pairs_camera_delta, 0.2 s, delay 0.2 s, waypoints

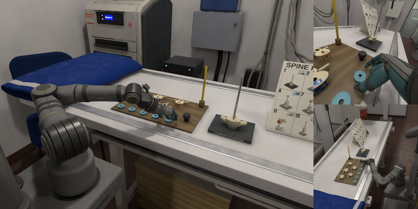R 51 58 923, 19 49 85, 94 17 -30, 34, tips 13 7 104, 13 71 106, 5 37 63. Base. Camera 515, 1 -88 -47

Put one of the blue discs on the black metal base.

position x=+0 y=+9 z=+5 rotation rx=+0.0 ry=-0.8 rz=-0.3 grip=+1 thumb thumb_x=+0 thumb_y=+0 thumb_z=+0 index index_x=+0 index_y=+0 index_z=+0 middle middle_x=+0 middle_y=+0 middle_z=+0 | base forward=+0 left=-1 turn_left=+0.0
